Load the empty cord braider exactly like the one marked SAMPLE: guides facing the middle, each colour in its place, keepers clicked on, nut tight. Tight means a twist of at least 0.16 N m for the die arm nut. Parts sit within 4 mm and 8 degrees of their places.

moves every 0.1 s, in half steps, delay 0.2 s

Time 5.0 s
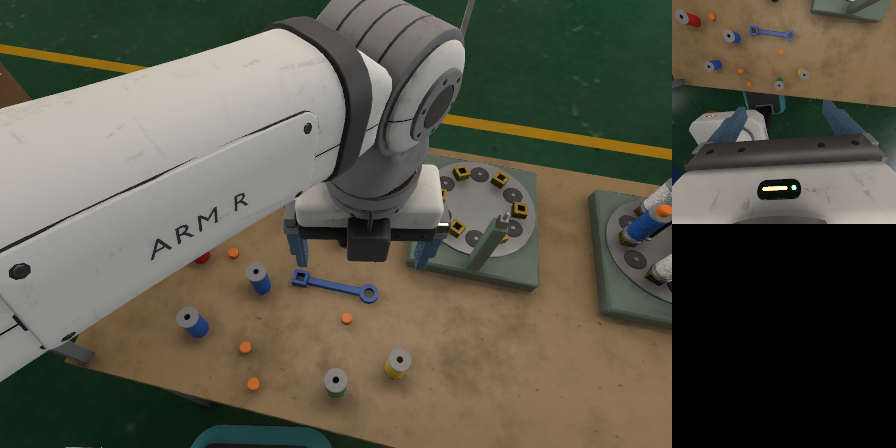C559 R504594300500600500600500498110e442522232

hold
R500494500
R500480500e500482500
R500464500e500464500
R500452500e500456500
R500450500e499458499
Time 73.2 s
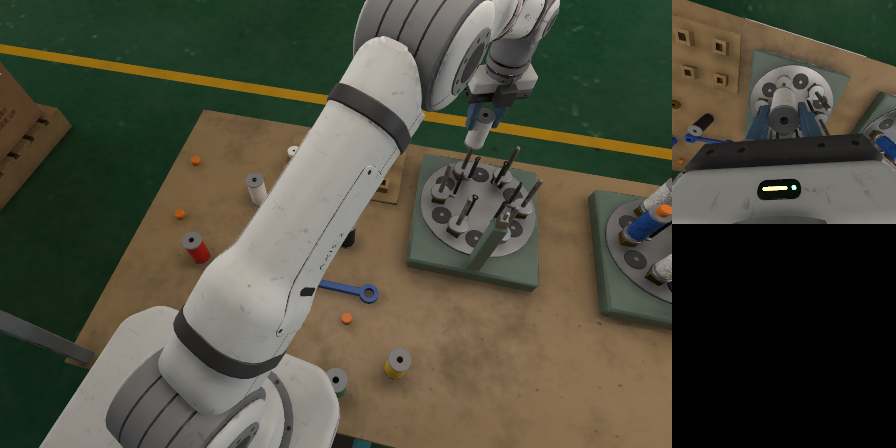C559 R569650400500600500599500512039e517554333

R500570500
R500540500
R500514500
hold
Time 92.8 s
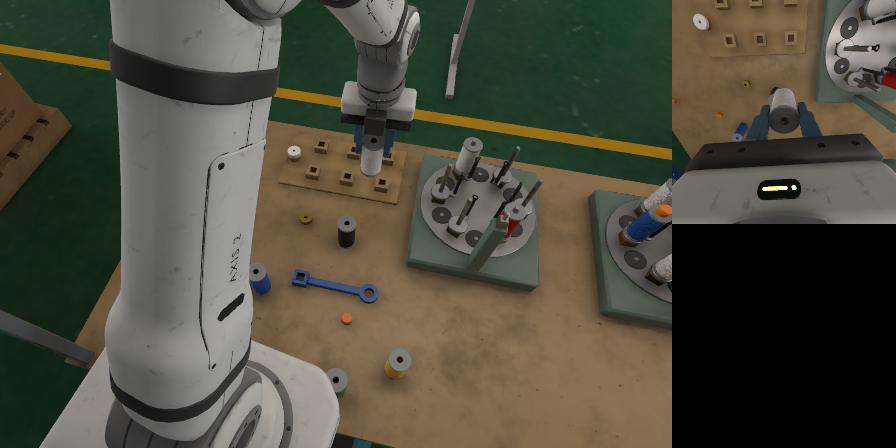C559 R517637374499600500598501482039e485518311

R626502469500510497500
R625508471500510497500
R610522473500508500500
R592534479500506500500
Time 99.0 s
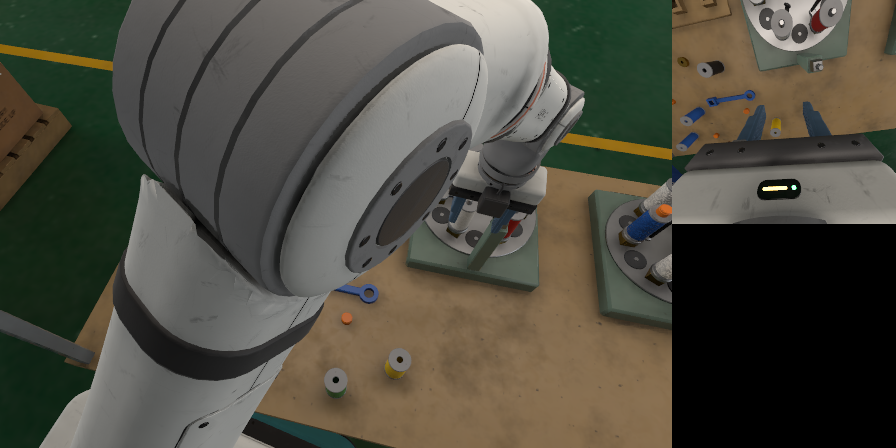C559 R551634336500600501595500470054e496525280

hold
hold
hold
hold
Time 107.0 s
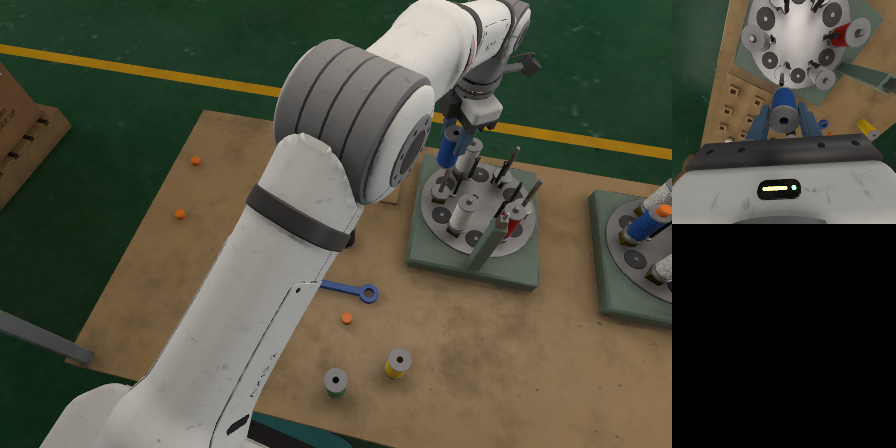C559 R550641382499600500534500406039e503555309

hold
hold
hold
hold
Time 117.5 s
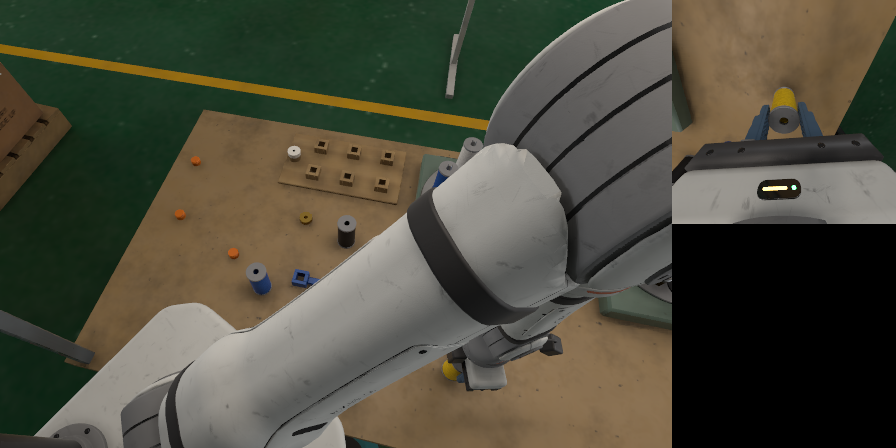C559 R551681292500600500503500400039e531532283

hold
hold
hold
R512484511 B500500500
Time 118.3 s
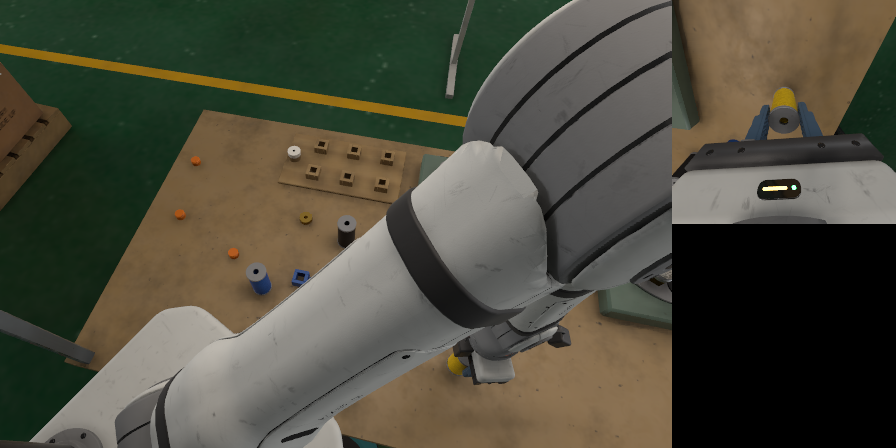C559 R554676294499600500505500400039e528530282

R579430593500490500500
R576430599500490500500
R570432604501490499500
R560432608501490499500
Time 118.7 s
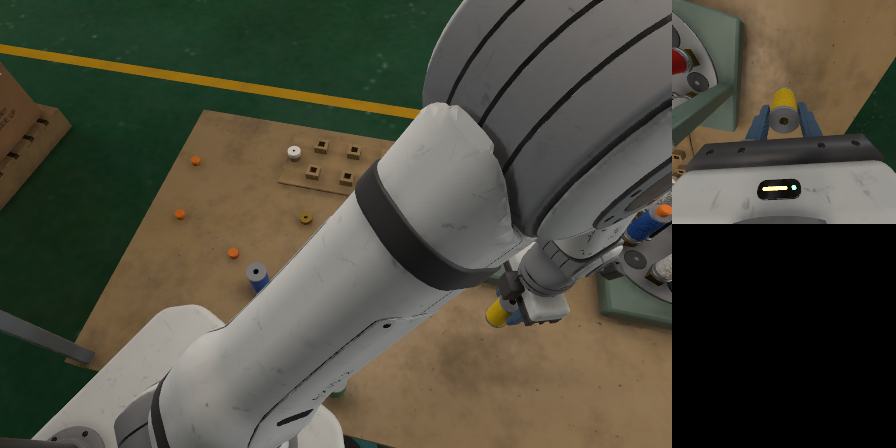C559 R572662314499600499512500401039e523528287

R553430609501490499500
R547434611500490500500
R541444614500490500500
R533464616501490499500
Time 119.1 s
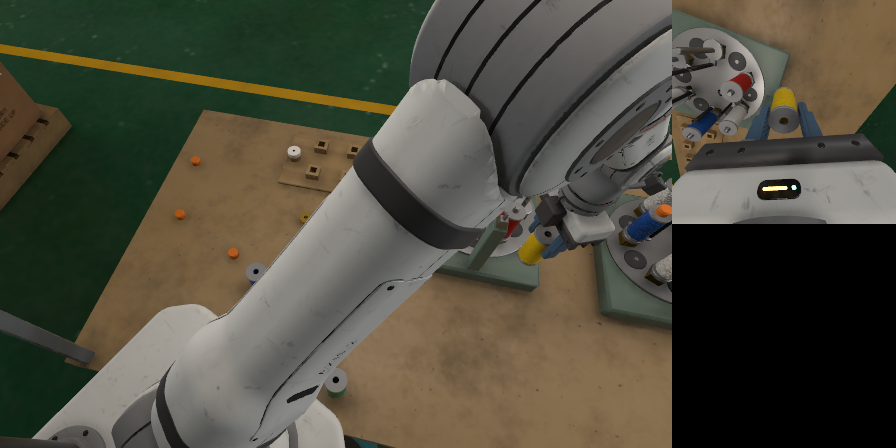C559 R583649335500600500518500402039e523531295

R525484620501490499500
R518496624501490501500
R512500627503490500500
R505500625501492499500
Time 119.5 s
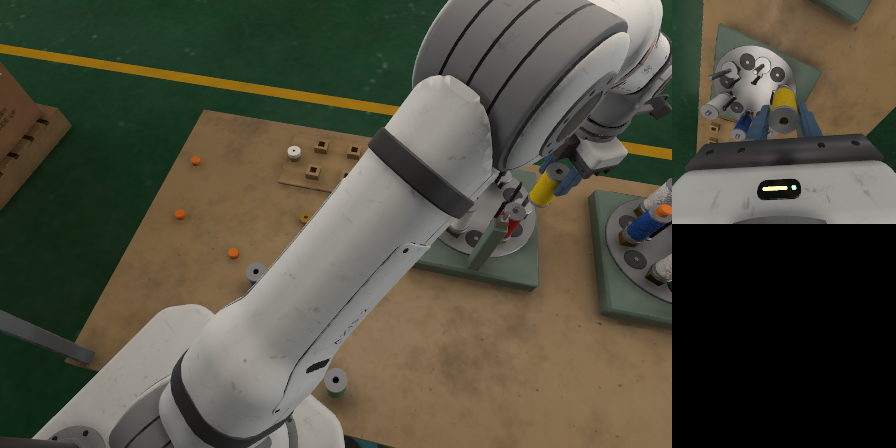C559 R590640360500600499526500403039e526541307

R499500617501492499500
R495508596501492499500
R495514566
R497516535501498499500
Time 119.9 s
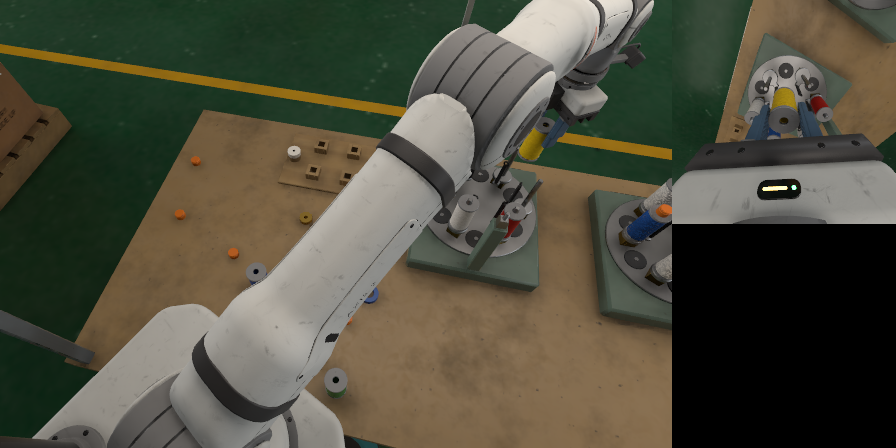C559 R591641389499600500533500406039e529560321

R499514511
hold
hold
R500498500
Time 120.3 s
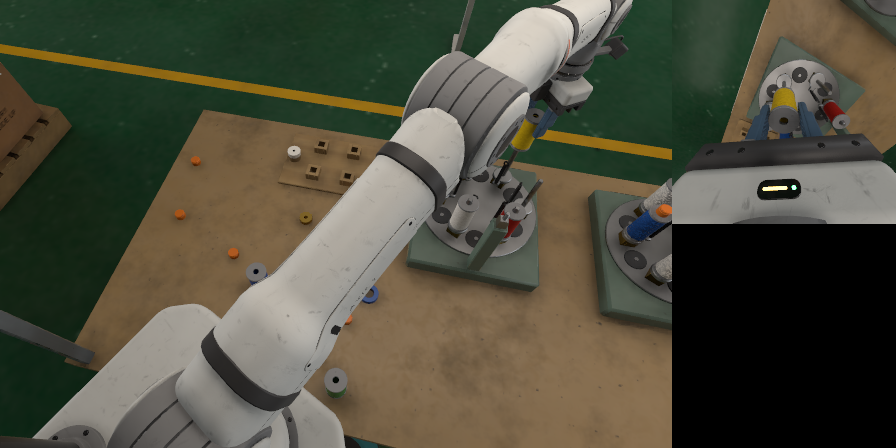C559 R591644396500600500535500406039e530571327

hold
hold
R500502500
R500506500
R500512500
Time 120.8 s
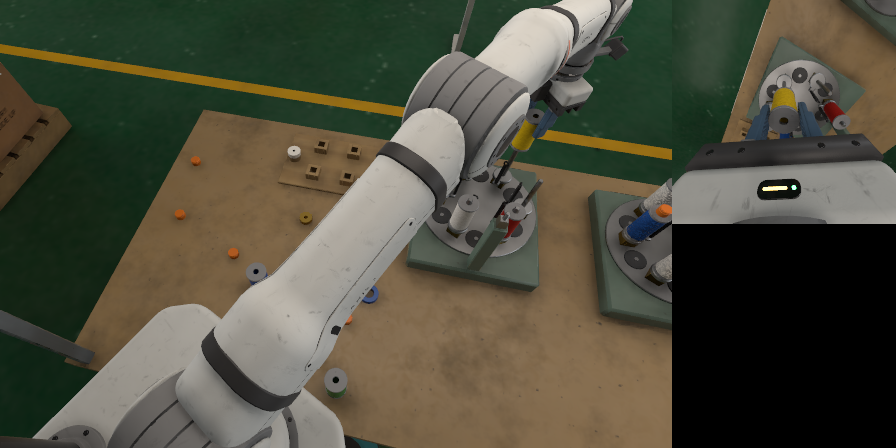C559 R591644396500600500535500406039e530571327

R500516497
R499516499
R500510500
R500504500
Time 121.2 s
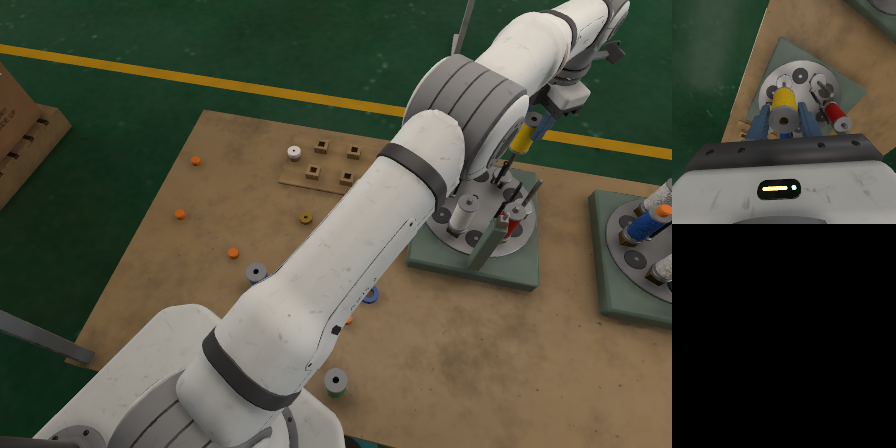C559 R591646396500600500535500406039e530571327

hold
hold
hold
hold
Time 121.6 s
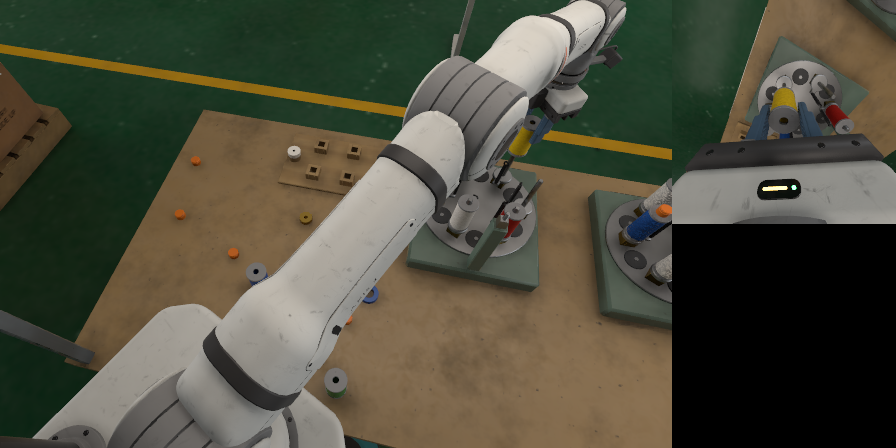C559 R591648396500600500535500406039e530572327

hold
R501500499
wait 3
R500524500
R500554500
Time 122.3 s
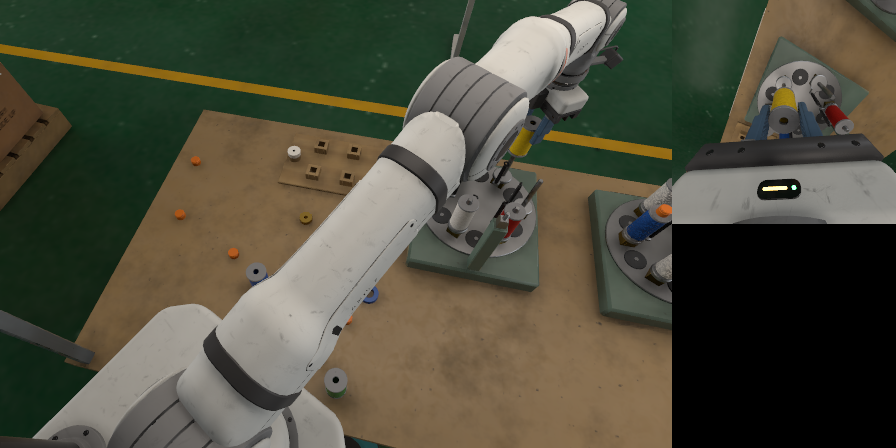C559 R591648396500600500535500406039e530572327

R500582500
R500588500
R499570499
R500540500
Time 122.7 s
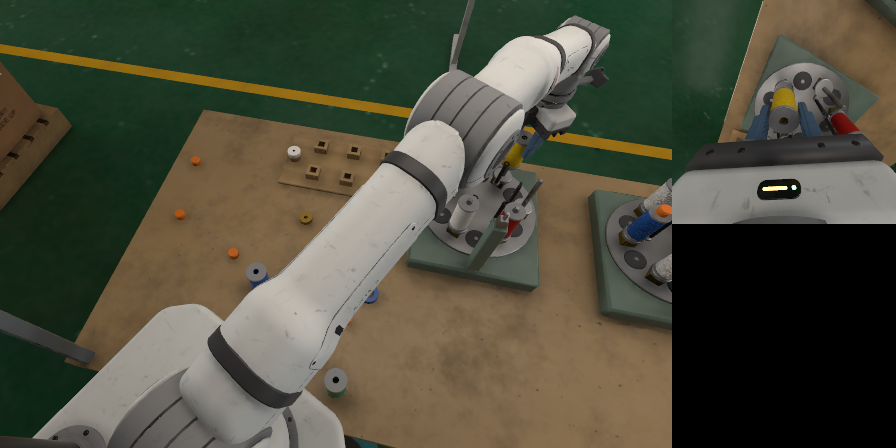C559 R591661396500600500535500406039e531577329

R500516500
hold
hold
R499502499500500500515
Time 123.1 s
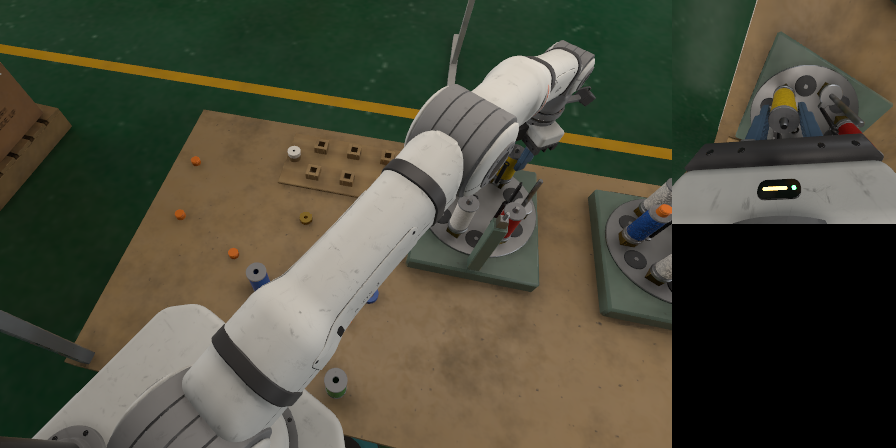C559 R591669396500600500535500406039e532582330

hold
hold
hold
R500498500
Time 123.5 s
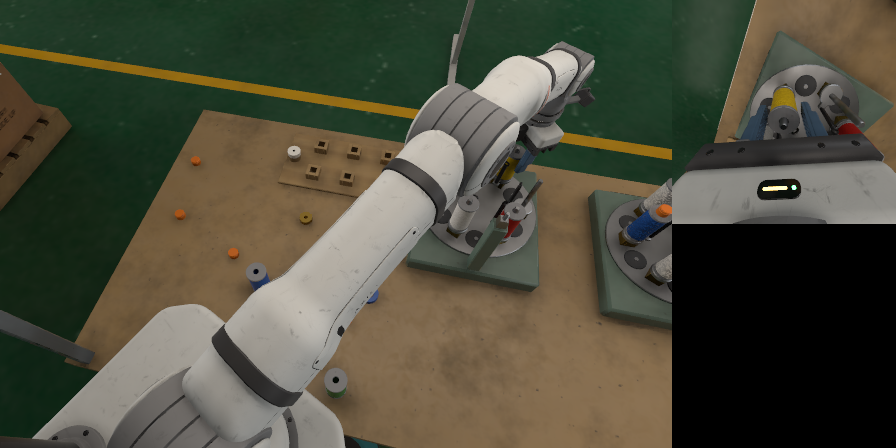C559 R591669396500600500535500406052e532582329

hold
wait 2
R500478500
R500454500
R499436499
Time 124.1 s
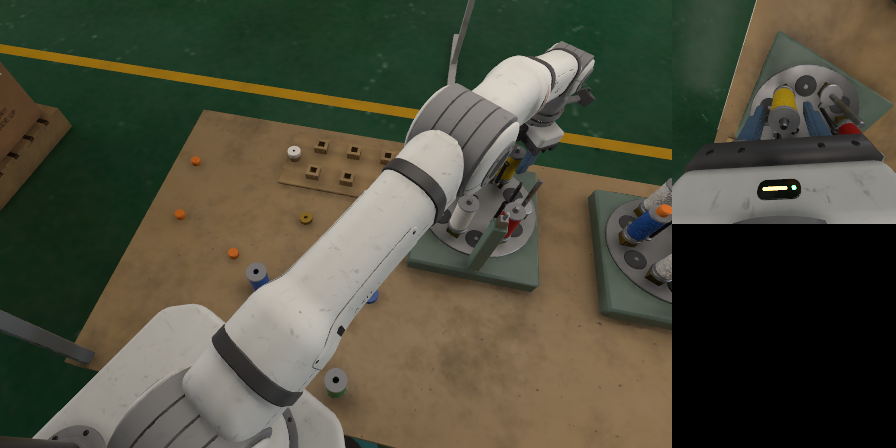C559 R591669396500600500535500406054e532582329

R494434497
R478454490
R454480479
R425496465
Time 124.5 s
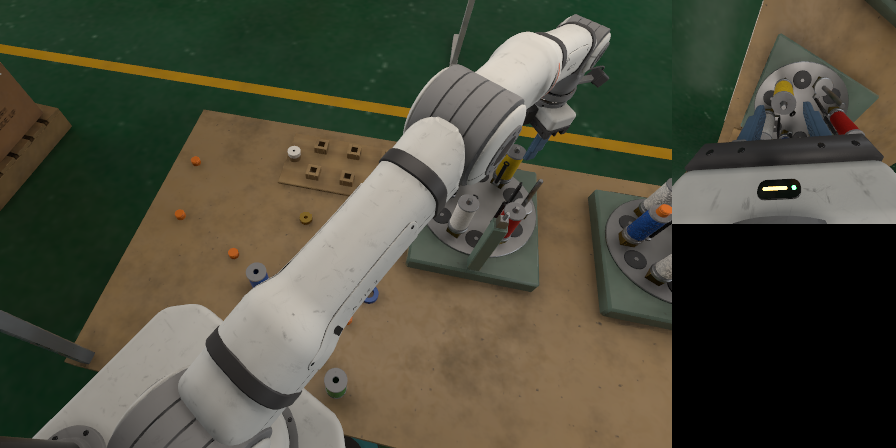C559 R590656395500600501535500406054e531575328

R402498454
R388498448
R382498445
R382500445
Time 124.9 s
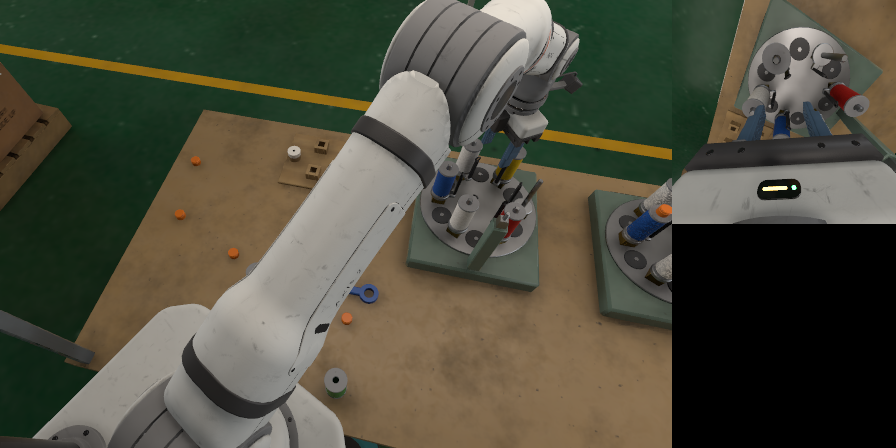C559 R573655387500600501535500406054e523555324

R382500445
R382500445
R381500446
R381500446
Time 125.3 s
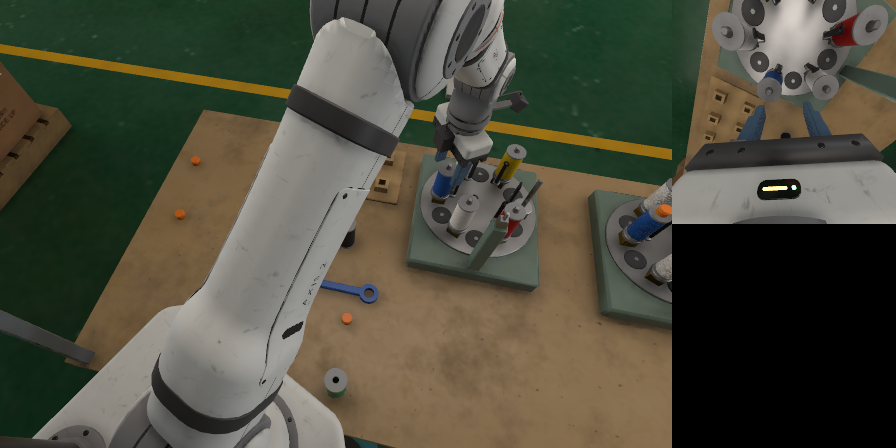C559 R548655376501600501534500406054e509537318

R382498445
R382498445
R382500445
R382500448
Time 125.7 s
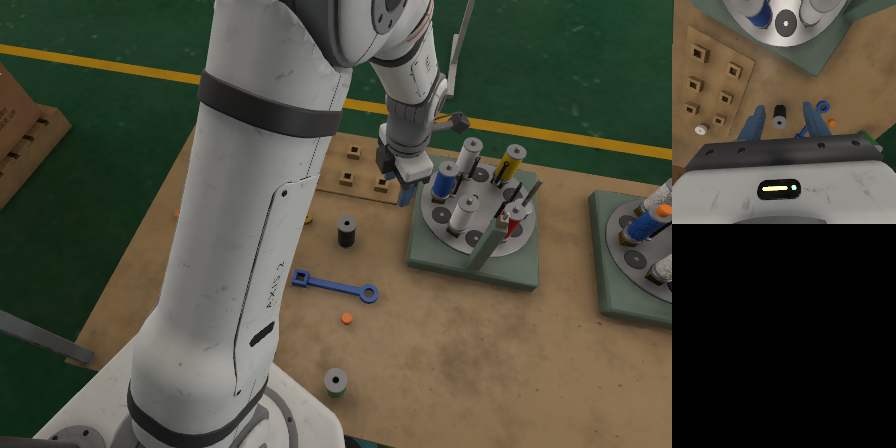C559 R526655365501600500534500406054e496526312

R382500448
R384502446
R382506445
R382524448
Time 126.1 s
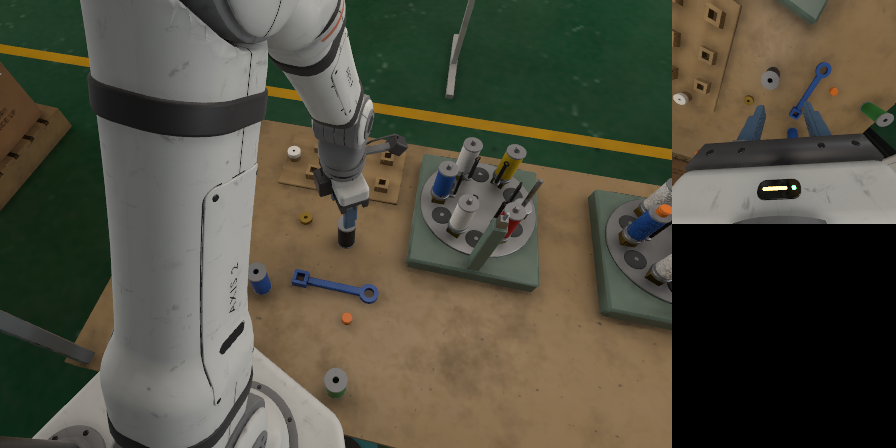C559 R497655352501600500534500406054e483518306

R384546449
R391570451
R400582456
R427568467
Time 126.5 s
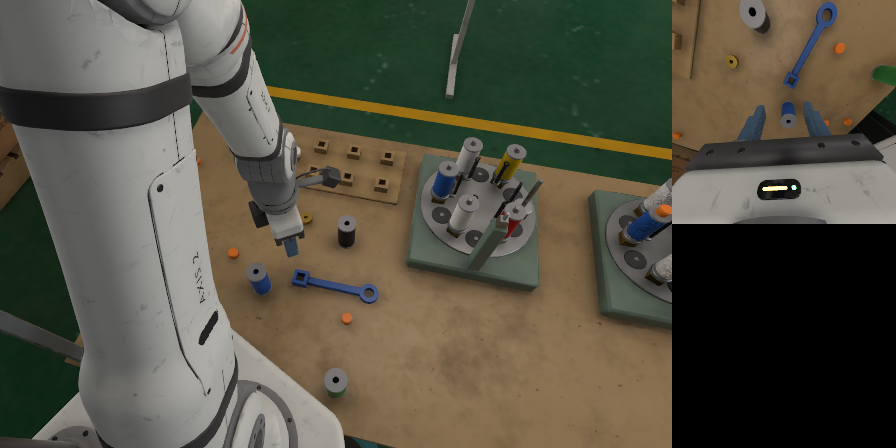C559 R472662340501600500534500406054e471516305

R456544481
R479522492
hold
hold
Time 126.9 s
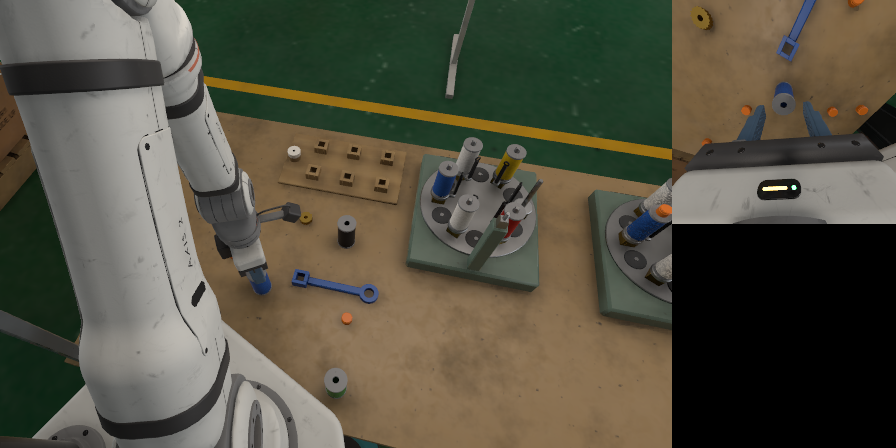C559 R459674334501600500534500406054e461524317

hold
hold
hold
hold
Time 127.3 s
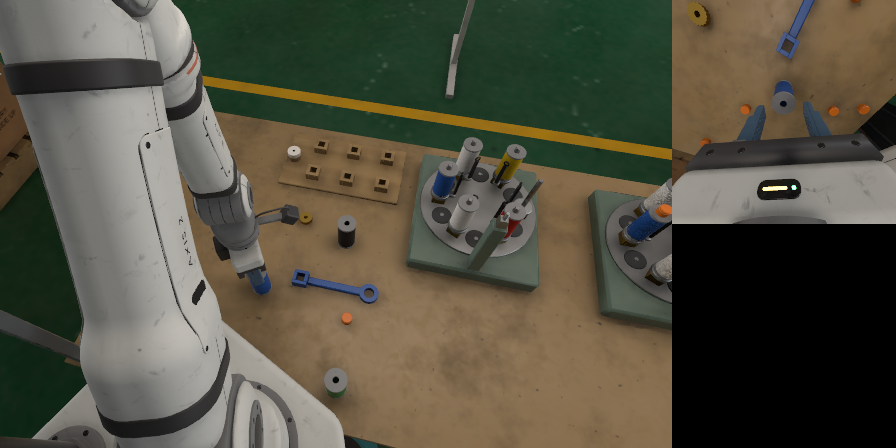C559 R458675334500600500534500406054e460524318

R500500503
hold
hold
hold
R499516499
